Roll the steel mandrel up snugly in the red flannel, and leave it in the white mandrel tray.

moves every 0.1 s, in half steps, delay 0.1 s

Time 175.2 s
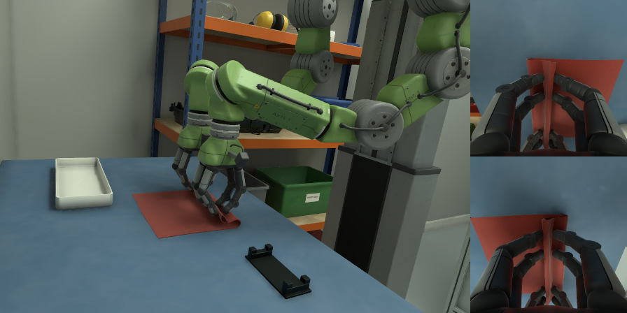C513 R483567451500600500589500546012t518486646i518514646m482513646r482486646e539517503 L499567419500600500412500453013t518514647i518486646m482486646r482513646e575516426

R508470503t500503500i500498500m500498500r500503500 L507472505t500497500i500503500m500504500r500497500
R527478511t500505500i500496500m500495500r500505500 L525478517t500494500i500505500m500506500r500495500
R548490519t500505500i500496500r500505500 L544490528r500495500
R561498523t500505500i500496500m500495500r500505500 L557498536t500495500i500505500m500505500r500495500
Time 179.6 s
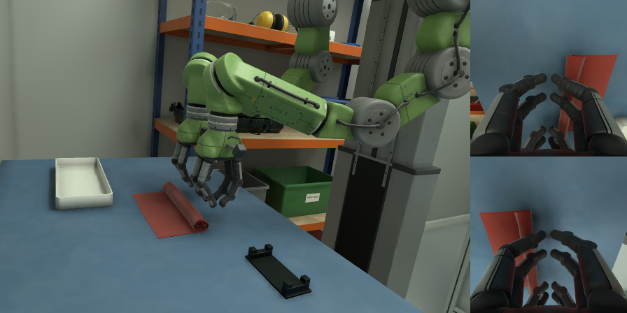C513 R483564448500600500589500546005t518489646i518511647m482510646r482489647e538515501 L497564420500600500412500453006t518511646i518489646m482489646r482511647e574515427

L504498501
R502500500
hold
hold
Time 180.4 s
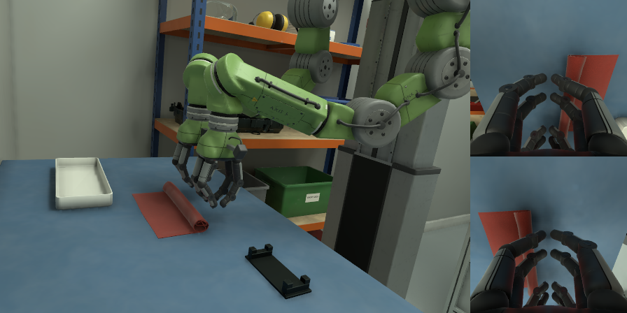C513 R483565448500600500589500546005t518489646i518511647m482510646r482489647e538516501 L498565421500600500412500453006t518511646i518489646m482489646r482511647e574515427

R483526491 L479526490
R476508488 L474508487
R468492484 L469492482
R467488482 L467488482r500501500
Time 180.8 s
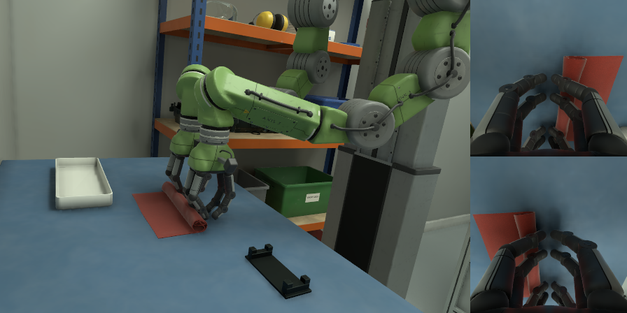C513 R479570446500600500589500546005t518489646i518511647m482510646r482491646e535516499 L493570418500600500412500453006t518511646i518489646m482489646r482510646e570516426

R465488482 L465486482
R465490482 L465488482
R465494482r500498501 L465494482r500502501
R463498481t500498502 L465498480
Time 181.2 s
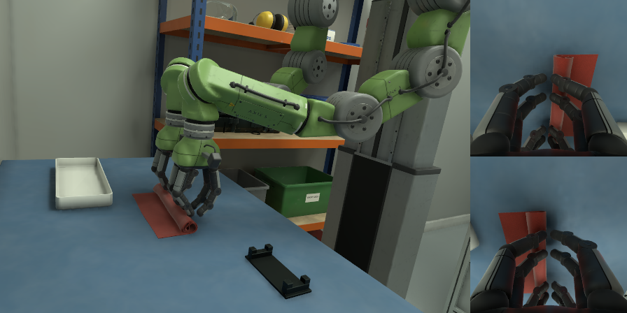C513 R471568442500600500589500546003t518491645i518511647m482510646r482491646e528514493 L486568414500600500412500453005t518510646i518489646m482489646r482509646e562512424

R463502481r500497501 L465500480r500503501
R463502481t500498502 L463502479t500502501
R465500482t501500500 L463502481
R463502481t500501499r500499500 L463502481i500502500m500502500r500501500
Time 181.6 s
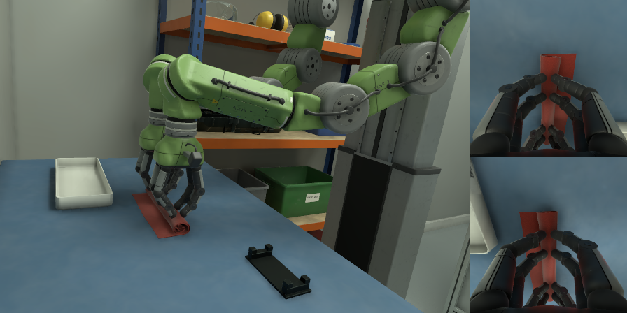C513 R463567438501600500589499546007t518489647i518512647m482512647r482489647e521510488 L477568410501600500412501453007t518511646i518488646m482488646r482511646e553509422

R463510481t500501499m500498500r500501500 L463508479r500499500
R461518479i500498500 L463518479500500500500m500502501
R465516482 L465516482t500499500
R478494488 L478492488i500498502m500497502
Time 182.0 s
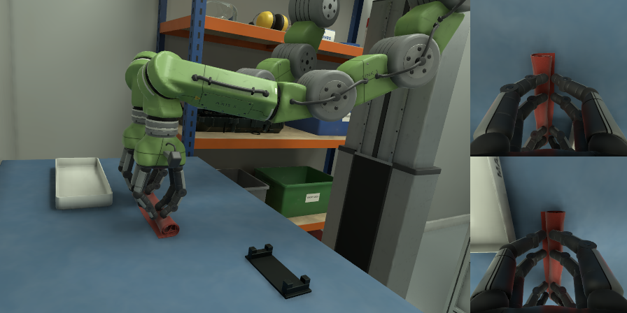C513 R454568433500600500589500546002t519490647i518508646m482508645r482489647e513505482 L469568406501600500411500454003t518511647i518492645m482492645r482511647e544503419

R496470497i500503501m500503502 L496468497i500497502
R526464513m500502501 L524464512
R552476525m500501500 L552478527i500499500m500499500
R565490534 L567492534
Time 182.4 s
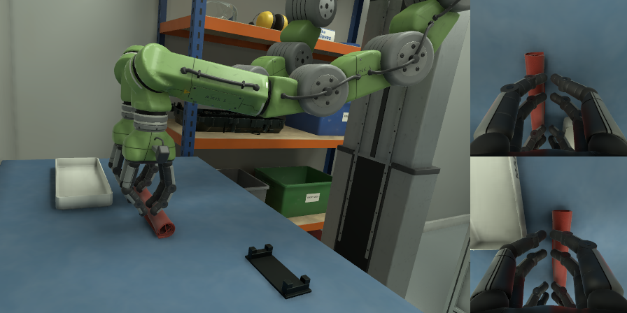C513 R452564432500600500589500546004t519490647i518510647m482510647r482489647e513504482 L467564404500600500411500454004t518510647i518490647m482490647r482511647e544502419

R565500534 L565500534
R552504525 L550504525
R534504516 L534504516
R517504509 L517502509
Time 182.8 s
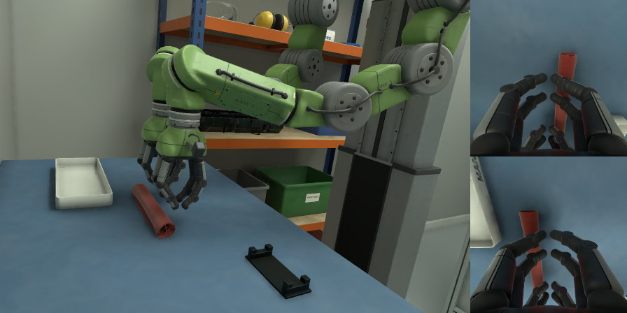C513 R465563439499600500589501546005t519490647i518510647m482511647r482489647e523510490 L479563411499600500411499453005t518510647i518489647m482489647r482511647e556509422

hold
hold
hold
R504516501 L502518500
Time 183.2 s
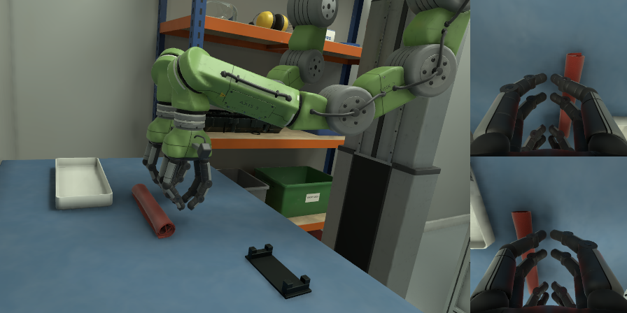C513 R467564440500600500589500546005t519490647i518510647m482511647r482489647e525511491 L482564412500600500411500454005t518510647i518489647m482489647r482511647e558510423

R502534498 L500536498
R491534494 L493534495
R481522491 L482520489
R472504485 L474504485
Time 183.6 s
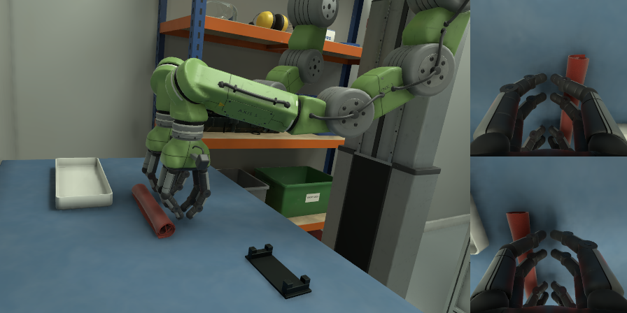C513 R467569440500600500589500546005t519490647i518510647m482511647r482489647e524512490 L481569412500600500411500454005t518510647i518489647m482489647r482511647e557511423

R467490482 L468490484
R465482482 L465484482
R465484482 L465486480
R463492481 L463490479
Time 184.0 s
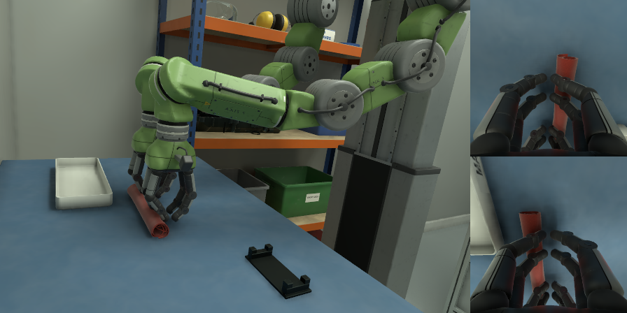C513 R459568436500600500589500546004t519490646i518510647m482511647r482491646e518509486 L474569408501600500411501454004t518510646i518489647m482489647r482509646e550507421

R465496482r500498501 L465496482t500502501r500502501
R472500485t500498501r500497501 L470500485t500503501r500503501
R479504490t500496501 L480502488
R490504496t500496502r500496501 L491504494t501504501r500504501
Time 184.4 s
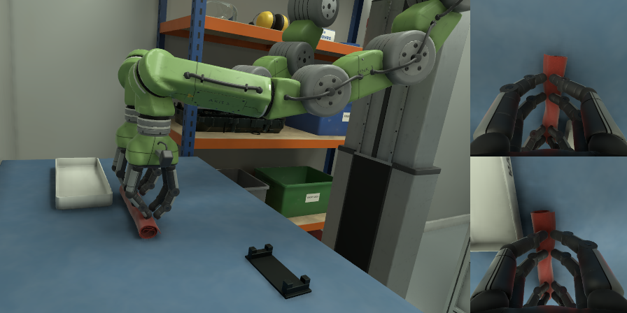C513 R452567432500600500589500546002t518492646i518510647m482511647r482492646e511504481 L466567404500600500411500454003t518508646i518489647m482489647r482508646e542501418

R500504500
Rt500498501r500497501 Lr500504502
Rr500498501 Lt500501501
R506502503 L506502503
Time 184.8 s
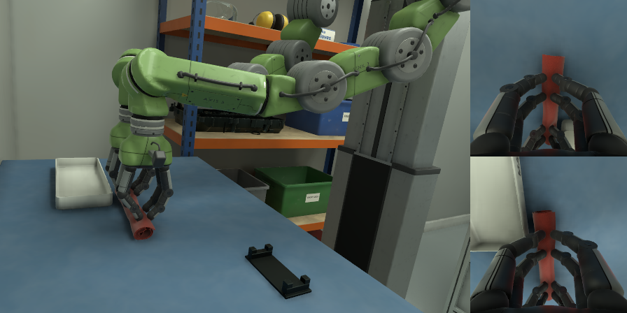C513 R450567431500600500589500546006t518488647i518510647m482511647r482489646e510503480 L464567403500600500411500453007t519512647i518489647m482489647r482511646e540500418

R504492503t500501500r500499501 L506490503
R504478503t500498500i500503500m500502500r500497501 L506476501t500502500i500498500m500498500r500504501
R505470497t500493499i500508500m500508500r500492500 L507468497t500507500i500492500m500492500r500508500
R508470491t500488499i500513500m500513500r500488499 L516466493t500511499i500487500m500487500r500511499
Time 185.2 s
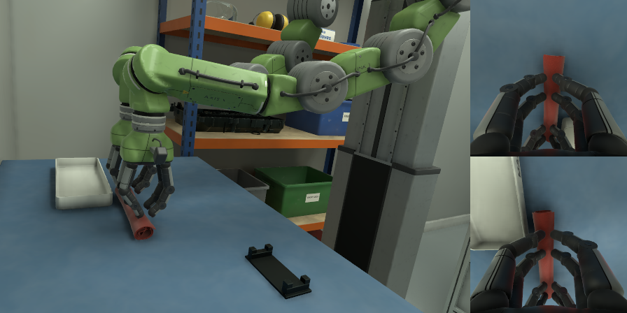C513 R450565431500600500589500546006t518488647i518510647m482511647r482487647e510502480 L465565403500600500411500454007t519513648i518489647m482489647r482513648e541500418

R513480484t500485499i500517500m500517500r500485499 L532468479t500515499i500483500m500483500r500514499
R516492476t500487500i500515500m500515500r500487500 L551474466t500516500i500482500m500482500r500516500
R517496471 L562476458t500517500i500482500m500482500r500518500
R518498469 L567476455t500517500i500482500m500482500r500518500
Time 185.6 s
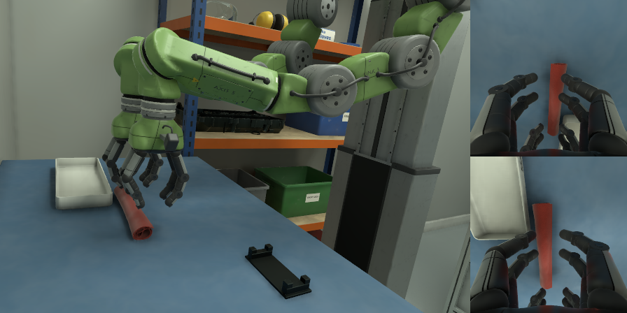C513 R452561427500600500589500546040t518471646i518528647m482528647r482472647e510501478 L471558399500600500411500453042t519530647i518472647m482472647r482528647e547502416

R518500469 L571476464t500517500i500482500m500482500r500518500
R516500468 L578476473t500517499i500482499m500482499r500518499
R517502473 L586474483t500517499i500482499m500482499r500518499
R514500478 L591474490t500516500i500482500m500482500r500518500
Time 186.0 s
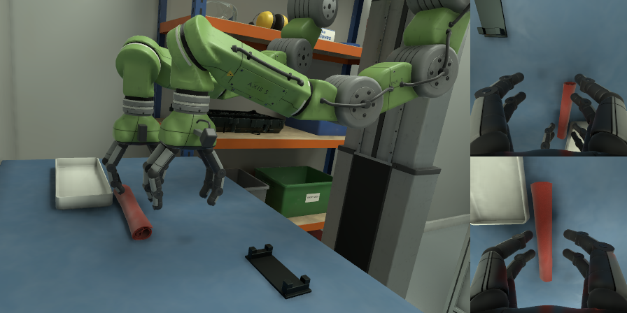C513 R455561420500600501589500546048t518468647i518532647m482532647r482468647e511499474 L486553390499600500411499453086t519552647i518449647m482450647r482551647e559505415

R510498488 L587476493t500515501i500482500m500482500r500518500
L578480493t500509501
L560486496t500507500
L539490499t499503499
